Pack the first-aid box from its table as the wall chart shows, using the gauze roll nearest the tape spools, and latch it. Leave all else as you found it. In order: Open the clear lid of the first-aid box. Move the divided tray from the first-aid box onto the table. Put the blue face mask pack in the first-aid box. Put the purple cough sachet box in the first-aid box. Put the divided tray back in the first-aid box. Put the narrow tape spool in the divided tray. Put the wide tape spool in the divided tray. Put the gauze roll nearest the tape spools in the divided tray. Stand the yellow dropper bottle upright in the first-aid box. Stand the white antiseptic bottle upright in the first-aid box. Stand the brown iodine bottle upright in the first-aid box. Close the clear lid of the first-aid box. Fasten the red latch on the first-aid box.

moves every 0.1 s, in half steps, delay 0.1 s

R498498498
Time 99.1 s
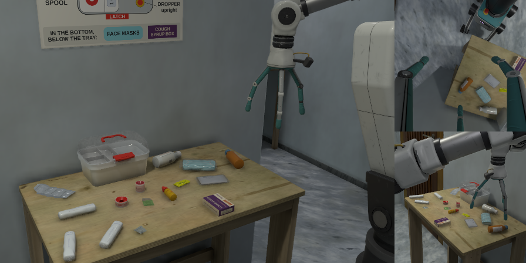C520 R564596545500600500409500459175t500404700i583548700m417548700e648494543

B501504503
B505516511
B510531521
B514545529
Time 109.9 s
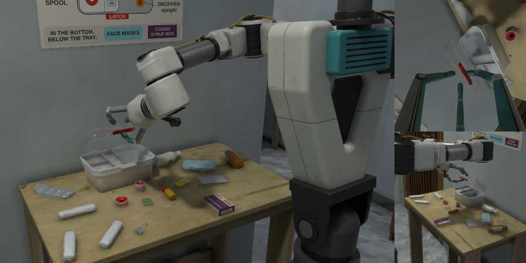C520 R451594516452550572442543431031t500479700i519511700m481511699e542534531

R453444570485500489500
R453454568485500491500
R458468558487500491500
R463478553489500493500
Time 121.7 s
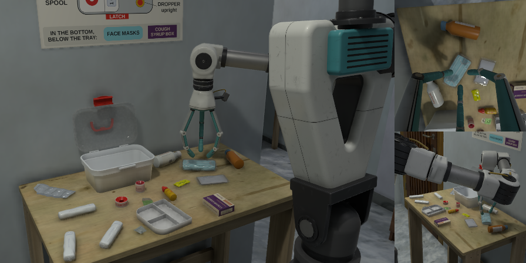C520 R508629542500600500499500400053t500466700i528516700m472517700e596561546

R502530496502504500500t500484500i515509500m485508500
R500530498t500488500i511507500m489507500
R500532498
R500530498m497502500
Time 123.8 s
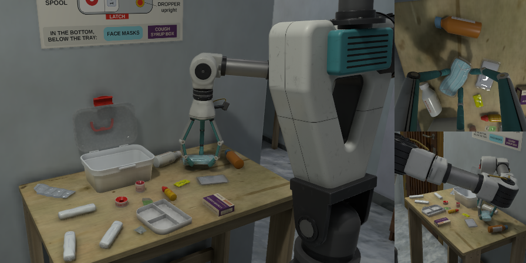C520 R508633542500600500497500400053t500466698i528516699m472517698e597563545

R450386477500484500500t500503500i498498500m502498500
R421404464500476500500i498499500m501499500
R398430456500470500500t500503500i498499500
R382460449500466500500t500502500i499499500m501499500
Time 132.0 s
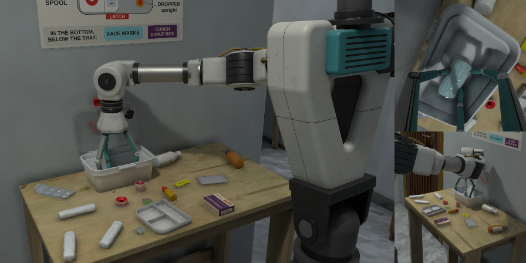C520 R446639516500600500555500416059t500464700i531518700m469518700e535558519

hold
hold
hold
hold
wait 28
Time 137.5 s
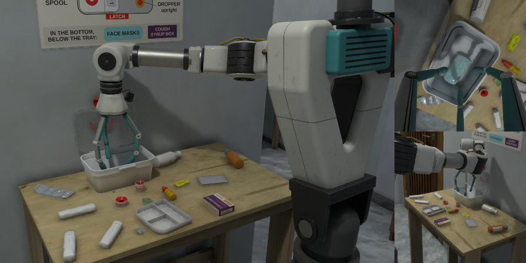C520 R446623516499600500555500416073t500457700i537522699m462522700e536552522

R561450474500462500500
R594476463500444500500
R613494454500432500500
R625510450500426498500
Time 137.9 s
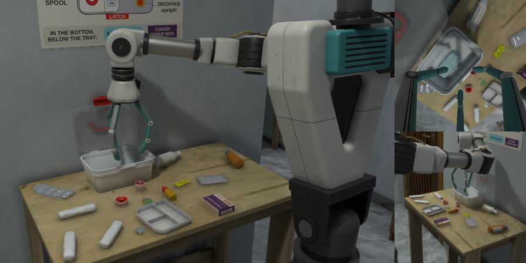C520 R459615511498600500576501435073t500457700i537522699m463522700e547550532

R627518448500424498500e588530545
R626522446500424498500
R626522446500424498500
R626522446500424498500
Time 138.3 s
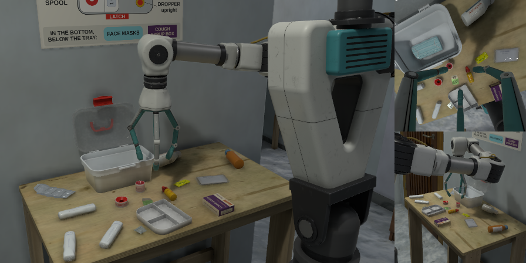C520 R481619502498600500597502476073t500457700i537522699m463522700e563554539

R626524448498424498500
R626524448498424498500
R626524448498426498500
R619522449500428498500
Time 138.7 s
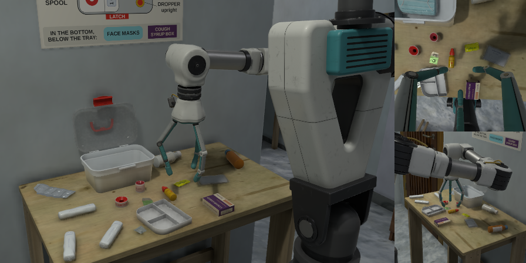C520 R503623493498600500598502521073t500457700i537522699m463522700e577556544

R609520454500434498500
R584514464500448498500
R559510473500464498500
R532504485500480498500
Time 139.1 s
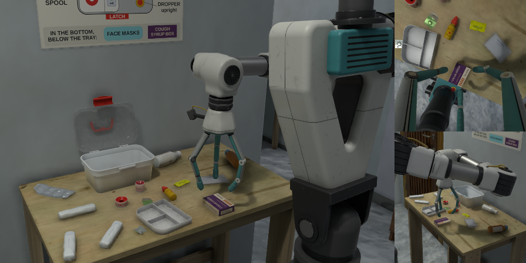C520 R520626487499600500585501552073t500457700i537522699m463522700e587557546

hold
hold
hold
hold
R500510498t500494500i505503501m495502500
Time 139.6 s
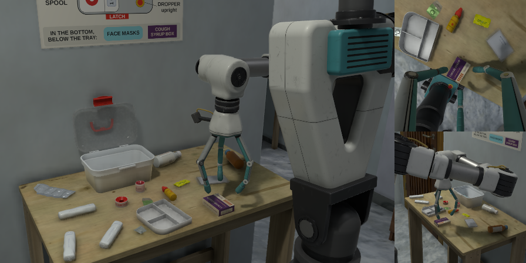C520 R521627486499600500583501556073t500457700i537522699m463522700e587557546

R500526498t500492500i507504501m493504500
R500548496500500498500i506503500
R500560496
R500558496
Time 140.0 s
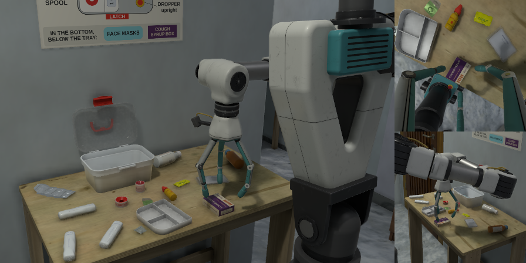C520 R521632486500600500583500556088t500450700i544525700m457525700e588561545

R500546498
R500526498
hold
hold
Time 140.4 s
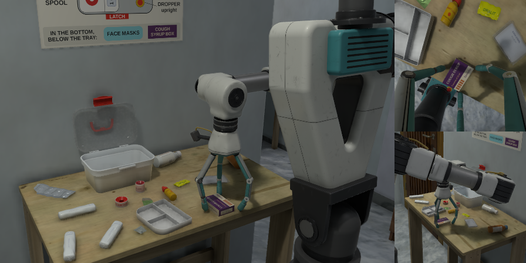C520 R522640486500600500583500556089t500450700i544525700m456526700e589564544

hold
Rt500503500i498499500m502498500
Rt500508500i493496500m507496500
Rt500512500i490494500m510494500
Rt500505500i490494500m510494500
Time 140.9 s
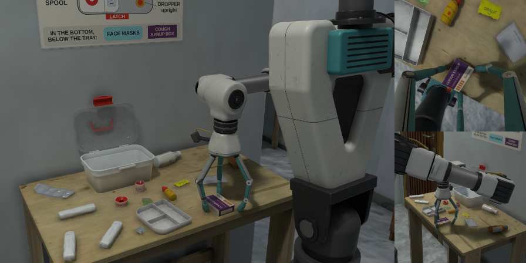C520 R522640486500600500583500556077t500456700i540523700m461523700e589564544

Rt500505499i494497499m506497499
Rt500507499i492496499m508496499
R500496498t500508499m507496499
R500484498t500507499i494496499
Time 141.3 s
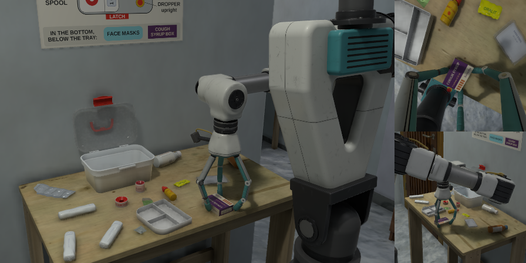C520 R522640486500600500583500556063t500462699i532519699m468520699e589564544

R498468500500502500500t500507499i494496499m507495498
R486448503500508500500
R467432509500518500500m506495499
R436428522500536500500t500504500i497498500m504496500
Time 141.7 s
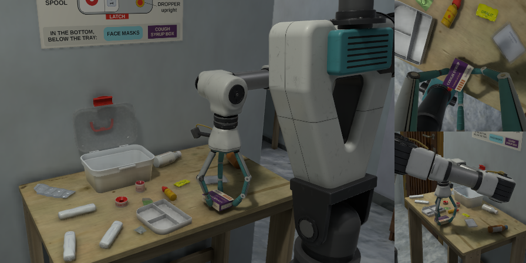C520 R521634487500600500585500553057t500465699i529517699m470519699e587561545

R406432533500554498500i499499500m503497500
R388442542500566498500t500503500m502497500
R377448543502572500500i499499500
R375456544502574500500i500499500
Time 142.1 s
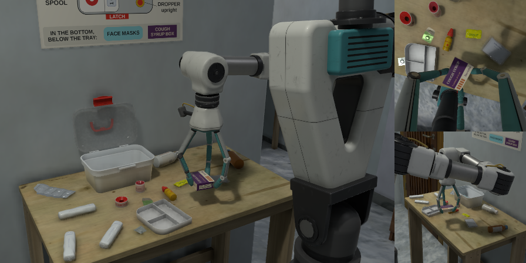C520 R505623493501600499597499524058t500464700i530518699m469519700e575557543

R373458546502574500500t500503500m502497499
R373462548502574500500
R373462546502574502500
R373462546502574502500m502498500
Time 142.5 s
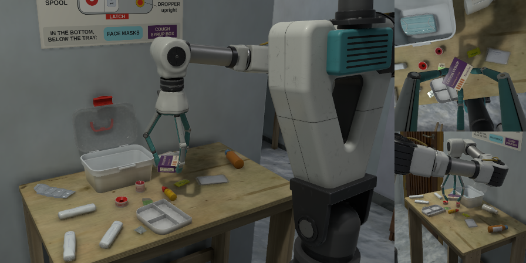C520 R483616501502600499598498480059t500464700i530518699m469519700e560553538

R373464546502574502500
R373468546502574502500
R373476546504574502500t500502500i500499500
R383496543504568502500t500502499
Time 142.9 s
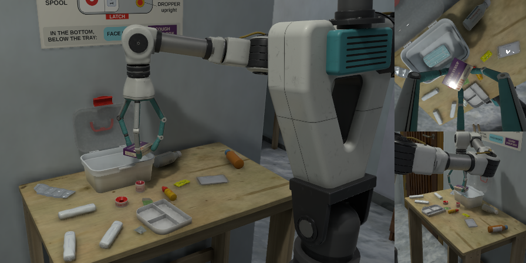C520 R464611508501600499583498444059t500464700i530518699m469520700e548549532

R398516539504560500500
R431532526502540502500
R463536513502522502500
R485526505
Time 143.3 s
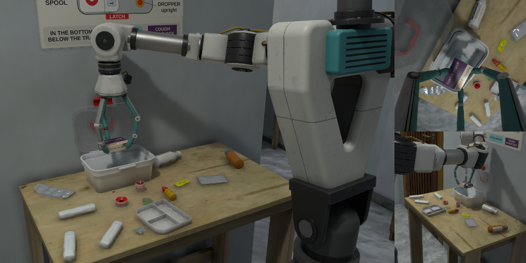C520 R445613515501600499557498418060t500464699i531518700m469520700e534546521

hold
hold
hold
hold
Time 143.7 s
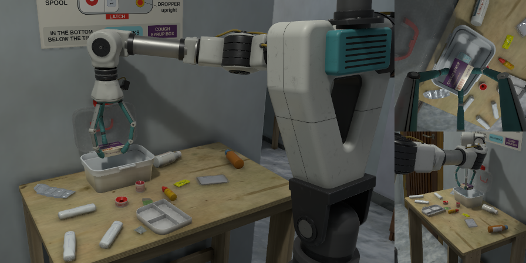C520 R443616516500600499554499416060t500464699i531518700m469520700e533547520

hold
hold
hold
hold
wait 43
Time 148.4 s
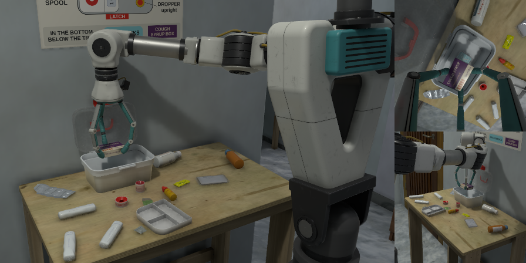C520 R443616516500600500555500416060t500464699i531518700m469520700e533547520

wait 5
R500508496
R503522494502502500500
R503548494
R500564496
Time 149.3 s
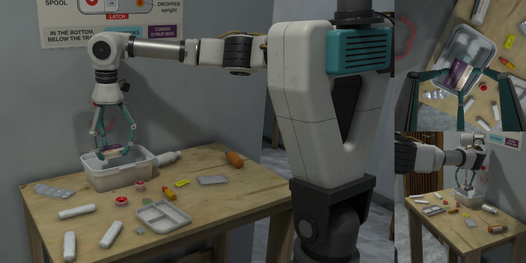C520 R444620516500600500554500416060t500464699i531518700m469520700e533549520

R500568498
R500558496
R500542498
R500528496
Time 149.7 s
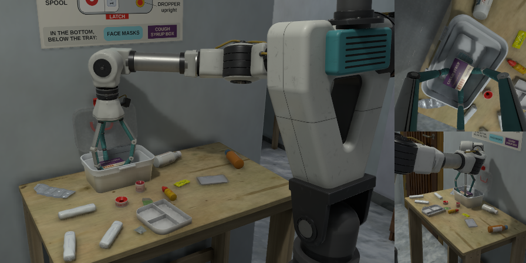C520 R444631516500600500554500416060t500464699i531518700m469520700e533554519

R500514498
hold
R500500498m501497499
hold
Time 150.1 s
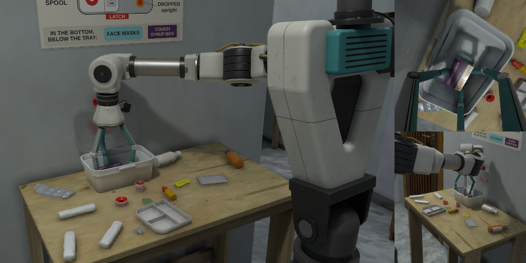C520 R444633516500600500554500416060t500463699i531518700m469520700e533555518

hold
hold
Rm502498500
Rt500504500i498499500m504497500
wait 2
Rm502497499
Ri499499499
Rt500503500
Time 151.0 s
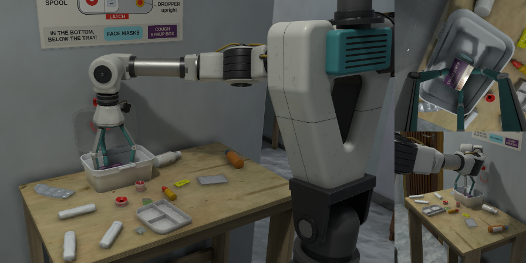C520 R444633516500600500554500416059t500464700i530518700m469519700e533555518

Rt500502500i500499500m501498500
R500498498500502500500t500500499i502501501m499499500
Rt500496500i505503501m496501500
Rt500493500i507504500m494502500
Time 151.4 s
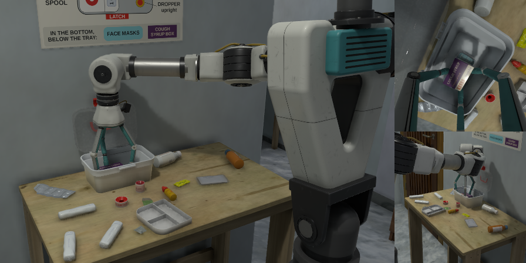C520 R444633516500600500553500415064t500462699i532519700m467520700e533555518

R500498498500502500500t500494500m495502500
hold
R500496498
R500484498500498500500
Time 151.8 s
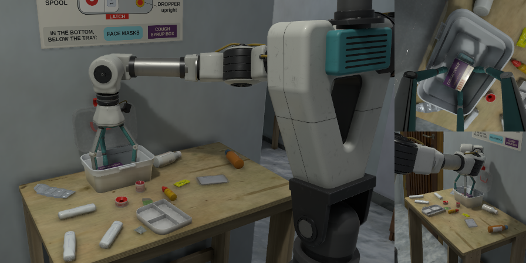C520 R444633516500600500553500415075t500456699i538522700m462522700e533555518

R500468498
R500440498
R502420496
R507416489500506500500
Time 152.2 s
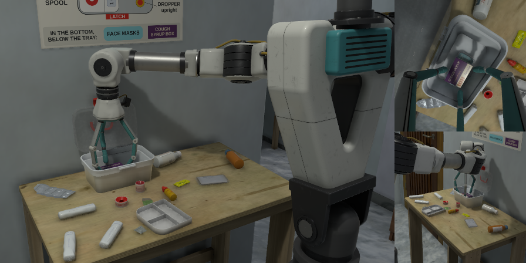C520 R444627516500600500553500415075t500456699i538522700m462522700e533553519

R518430480500516500500
R536454459500534500500
R554476441500552500500
R567496424500566500500
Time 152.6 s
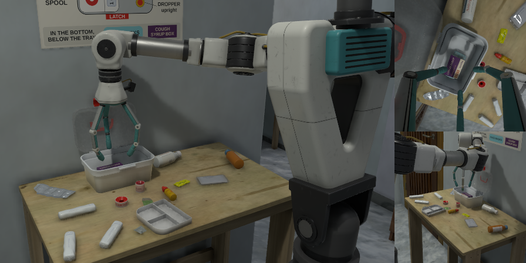C520 R449616510499600500538501408075t500456699i538522700m462522700e537549524

R574508417500572498500
R576518415498574498500
R576520415498576498500e535554509
R576524415498576498500
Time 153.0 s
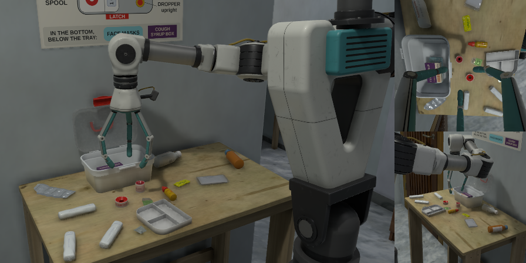C520 R460618498499600501502501400075t500456699i538522700m462522700e543554528

R576524415498578498500e527540507
R576524415500578498500e526526506
R576524417500576498500e524528504
R572522418498572500500
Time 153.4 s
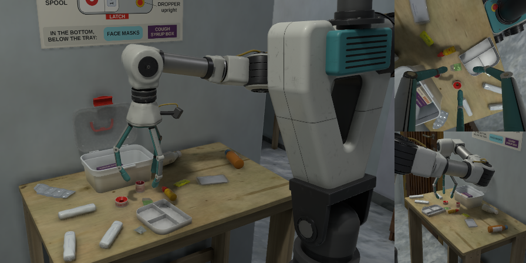C520 R475622482499600501452501412075t500456699i538522700m462522700e549562529

R565522426498564498500
R549514444498550498500e514556481
R532510461500534498500e510558477
R516504479500520500500e508544481
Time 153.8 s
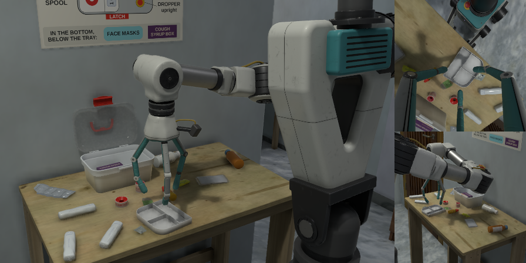C520 R485626472500600500427500432075t500456699i538522700m462522700e552571526

hold
hold
hold
R500500498i500499500m501500500
R500508498t500506500i495497500m505497500
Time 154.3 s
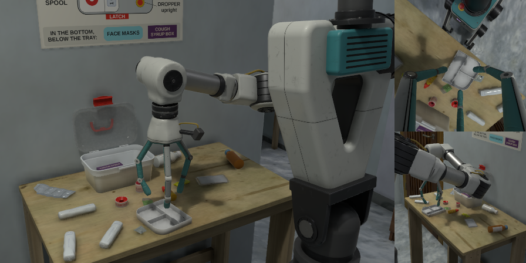C520 R485626471500600500424500435075t500456699i538522700m462522700e552574525

R500516498t500512500i490494500m510494500
R500526500t500512500i489494500m510494500
R500530500500500498500t500512500i489494500m511494500
R500532498t500512500i489494500m511494500
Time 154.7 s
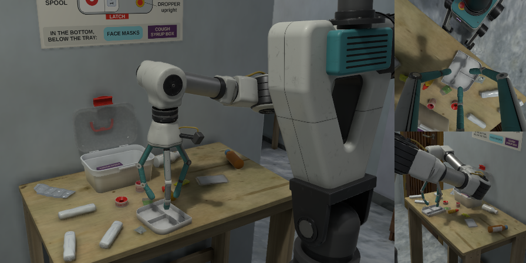C520 R486630471500600500424500435047t500471700i526515700m474515700e554576525

R500534498t500503499i496497499m504497499
R500534498t500507498i490494497m509494497
R500534498t500500501i499500500m501500500
R500530498t500504500i496498500m504498500
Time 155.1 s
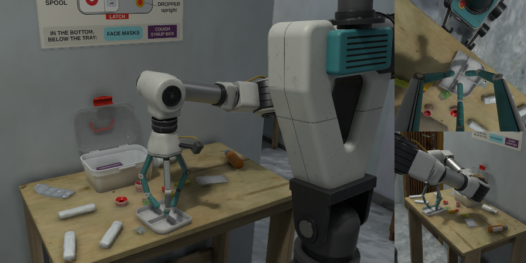C520 R486636471501600500424501435026t500479699i516509698m483509698e555578524

R500526498t500499501i502501502m499501502
R500518498t500503500i498498500m502499500
Rt500500501i501501501m499500501
Rm499500500
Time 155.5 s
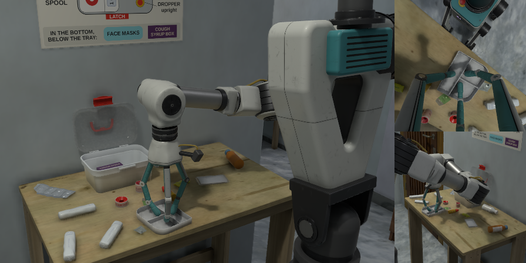C520 R486640471501600500424501435026t500480699i516509699m484510699e556580524

Rt500499500i502501500
Ri502501500
Rt500503500i498499500m502499500
Rt500505500i496498500m504498500
Rt500505500
Rt500505500i496498500m504498500
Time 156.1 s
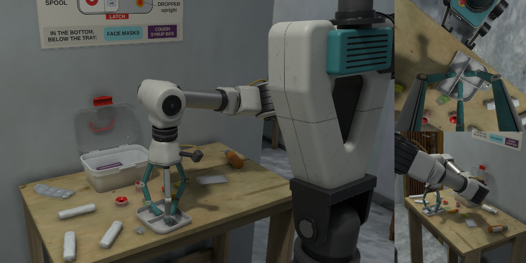C520 R486640471501600500424501435020t500484700i514508699m486508699e556580524

Rt500505500i496498500m504498500
Rt500505500i496498500
Rt500505500i496498500m504498500
Rt500505500i496498500m503498500
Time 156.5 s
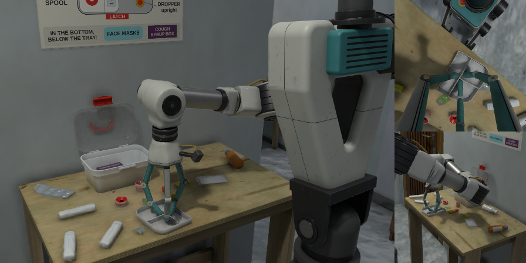C520 R486640471501600500424501435011t500489699i510506699m490506699e556580524

Rt500505500i496498500m503498500
Rt500500499i496497500m499500500
Rt500499500i496497500
Ri495496500
Rt500503499i497498499m503498499
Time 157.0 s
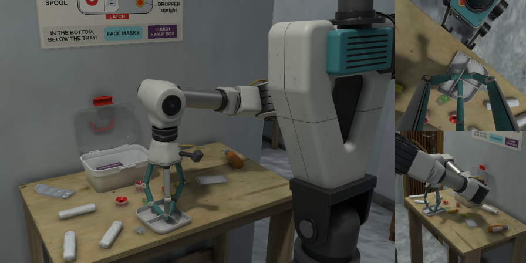C520 R486640471501600500424501435005t500491700i505504700m490505699e556580524

Rt500508497i493495496m509495497
Rt500511496i488492494m514493495
Ri489493495m511494496
Rt500507497i492494496m508496496
hold
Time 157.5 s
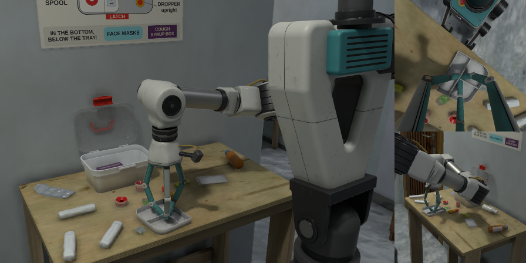C520 R486640471501600500424501435001t500492699i504503699m492504699e556580524

R500496498m508496497
R500486498t500507498
R498470500
R491448505
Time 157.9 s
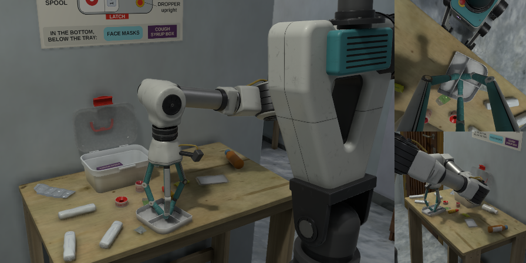C520 R486638471501600500424501435002t500492699i504503699m493504699e555579524

R481432514500502500500
R460426536500504500500
R440428559500506500500
R427436575500506500500
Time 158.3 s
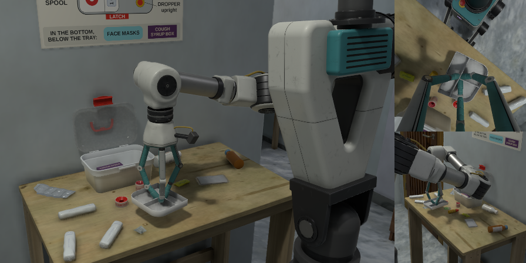C520 R482628475500600500423500436002t500492699i504503699m493504699e553575525

R418442583500506500500
R416448584500506500500
R413452586502508502500m508494497
R411456588502508502500
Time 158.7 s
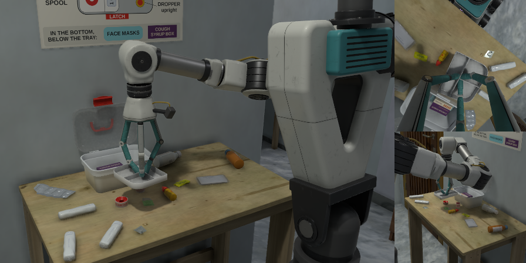C520 R466617491501600499420500440002t500492699i504503699m493504699e545563526

R411458588502508502500
R411464588502508502500t500509497i490494496m510493496
R413472588502508502500t500510497i489493495m512493495
R420494581502506502500t500510496i488492494m512492494
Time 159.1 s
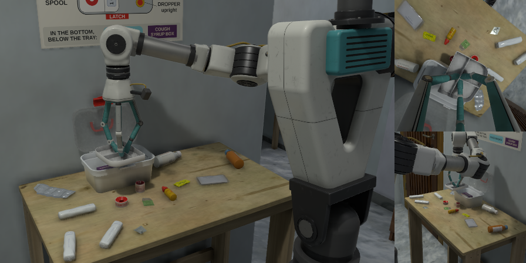C520 R450611507501600499418500443001t500493699i504503699m493504699e537553522

R433514568502506502500
R456528544
R476530524
R491522507
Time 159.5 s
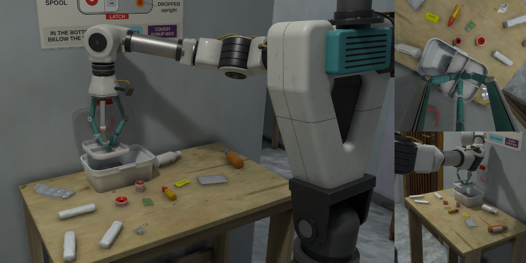C520 R441614516500600499416500446001t500493699i504503699m493504698e531549518

Rt500507498i493495497m507495497
hold
hold
R500504496500504500500
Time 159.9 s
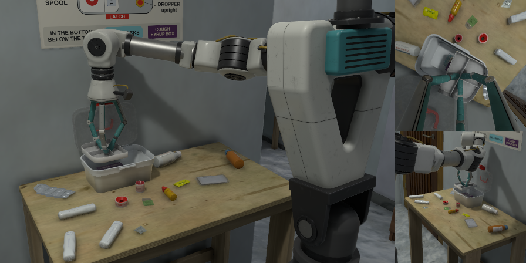C520 R441616517500600500416500446002t500492699i504503699m493504699e530550517

R500512496498508498500
R501522494496510498500
R500526496496508498500
R500528496498506498500
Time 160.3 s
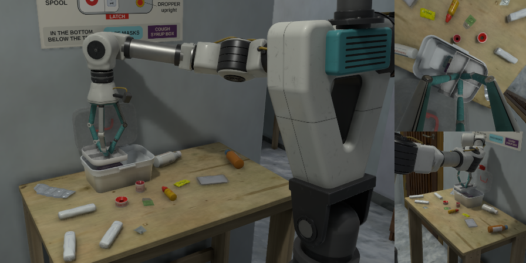C520 R441620517501600498414500450002t500492699i504503699m493504699e530551516

R500526498
R500524496
R500520496
hold
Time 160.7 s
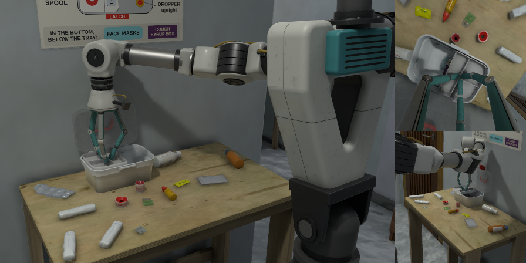C520 R441624516502600498413500451002t500492699i504503699m493504699e529553515

R500504498
hold
hold
R500498498500498500500t500504499i496497499m504497499
R500498498500496500500t500499500i499500500m500500501
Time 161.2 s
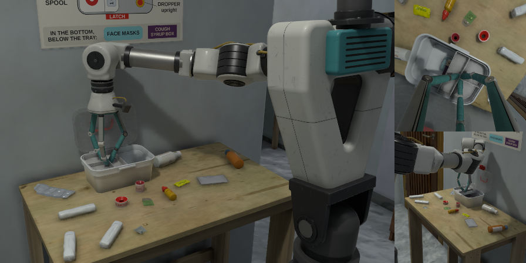C520 R441625516502600498413500451002t500492699i505503699m493504699e529553515

Ri501500500m499500500
R500496498t500499500i501501500m499501500
R502486498500502500500t500498500i502501500m498501500
R502470496t500497500i503501500m497502500
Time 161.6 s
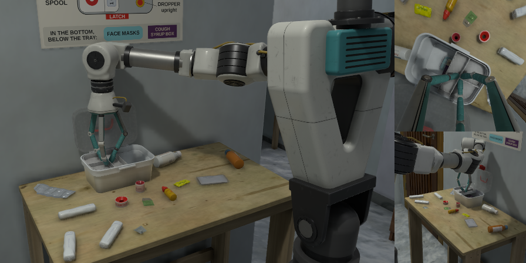C520 R441625517502600498414500449005t500491699i506504699m492505699e529553515

R503454494502494502500t500492500i509505500m491505500
R503444490502482502500t500492500i509505500m493504500
R507452485504462502500
R510464481504446502500
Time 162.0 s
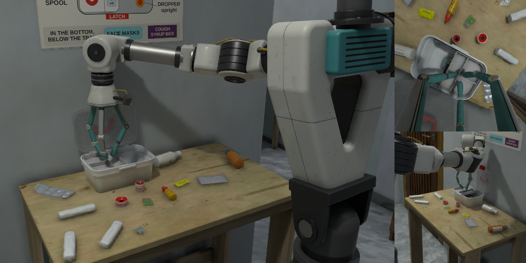C520 R441617516500600499417500445024t500482699i515509699m484509699e530550517

R512480475506432503500
R513490473506426503500
R515498473506422503500
R515502473508422501500
